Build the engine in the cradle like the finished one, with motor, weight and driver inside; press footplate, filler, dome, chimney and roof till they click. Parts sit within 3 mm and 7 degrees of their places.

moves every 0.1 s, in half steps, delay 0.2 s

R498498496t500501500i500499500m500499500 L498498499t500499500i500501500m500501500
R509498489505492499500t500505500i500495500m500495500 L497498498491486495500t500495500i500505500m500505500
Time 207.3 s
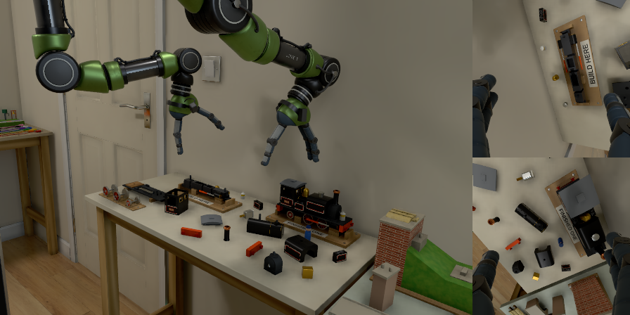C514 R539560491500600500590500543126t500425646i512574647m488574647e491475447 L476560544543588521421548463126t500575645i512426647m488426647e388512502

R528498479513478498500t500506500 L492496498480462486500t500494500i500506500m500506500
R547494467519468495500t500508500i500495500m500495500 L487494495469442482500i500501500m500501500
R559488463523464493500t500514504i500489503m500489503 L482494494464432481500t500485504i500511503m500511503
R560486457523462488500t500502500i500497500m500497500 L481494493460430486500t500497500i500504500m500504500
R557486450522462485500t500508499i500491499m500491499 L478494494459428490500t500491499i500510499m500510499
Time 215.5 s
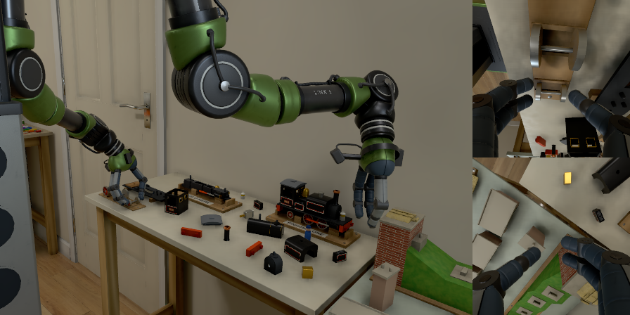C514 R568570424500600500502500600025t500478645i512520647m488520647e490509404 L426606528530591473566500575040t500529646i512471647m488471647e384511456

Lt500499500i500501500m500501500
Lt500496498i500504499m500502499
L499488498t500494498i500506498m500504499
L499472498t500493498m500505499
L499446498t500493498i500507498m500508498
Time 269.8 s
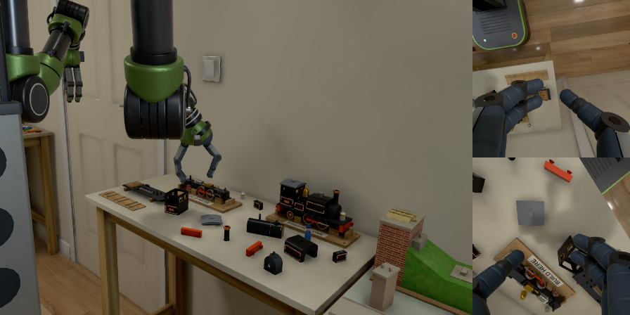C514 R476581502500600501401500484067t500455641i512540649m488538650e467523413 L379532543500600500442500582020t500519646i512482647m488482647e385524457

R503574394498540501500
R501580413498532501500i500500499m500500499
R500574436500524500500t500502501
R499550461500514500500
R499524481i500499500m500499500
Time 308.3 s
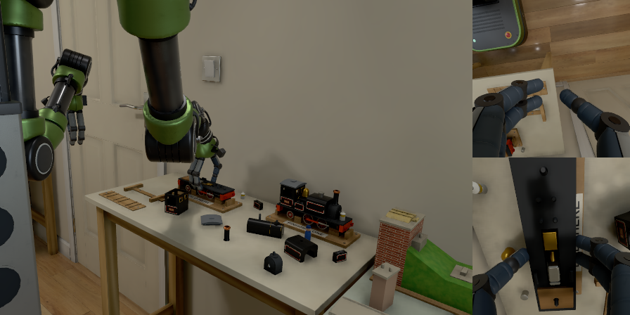C514 R481598548501600500434501425053t500465645i512535646m488535647e469541447 L379564543500600500442500582020t500519646i512482647m488482647e385557457

hold
R500500497
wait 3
R500498497t500511498i500490498m500490498
Rt500504500i500497500m500496500
R500496497t500499500i500501500m500501500
Rt500498500i500502500m500502500
R500496497t500497500i500503500m500503500
R500486497t500496500i500504500m500504500
R500474497t500495500i500504500m500504500
R500466497
R500466497500504500500i500501500
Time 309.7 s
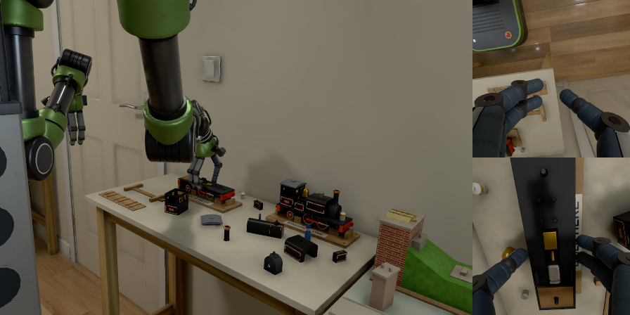C514 R481597548501600500434501425061t500461645i512539647m488539647e469541447 L379564543500600500442500582020t500519646i512482647m488482647e385557457

R507474493499524498500
R513484491499548496500
R518492487500566493500
R519496486501574492500
R519498486503574490500
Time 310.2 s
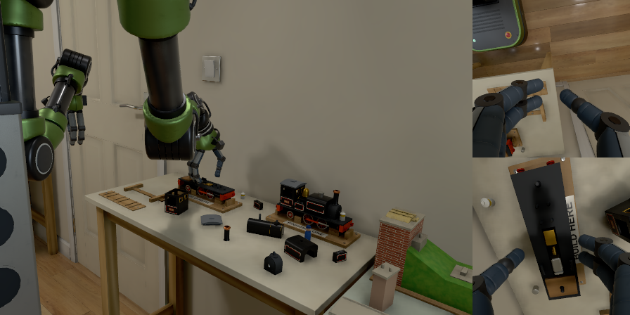C514 R483591546503600499419502442066t500458645i512541647m488541647e468539450 L379564543500600500442500582020t500519646i512482647m488482647e385557457

R521498485503574490500
R521498485501574492500
R521496485501574492500
R519498486501574492500
R519498486503574493500
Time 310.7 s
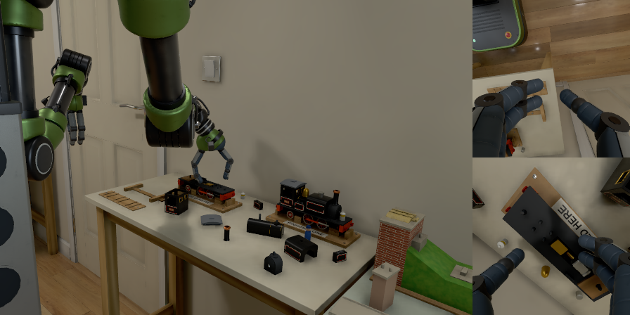C514 R487591544508600498401508489066t500458645i512541647m488541647e467535455 L379564543500600500442500582020t500519646i512482647m488482647e385557457

R519498486503574493500
R519498486503570493500
R515504489501548494500
R507510493500524497500
R501516494
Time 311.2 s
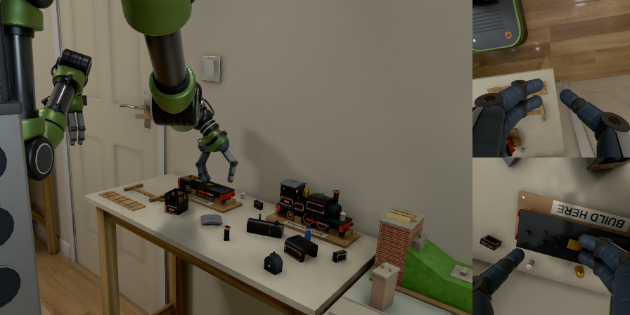C514 R492592541512599494412513546066t500458645i512541647m488541647e469523467 L379564543500600500442500582020t500519646i512482647m488482647e385557457

R499516496
R499520496
R501524494
R503530493497500500500i500502501
R501534492i500504501m500503501
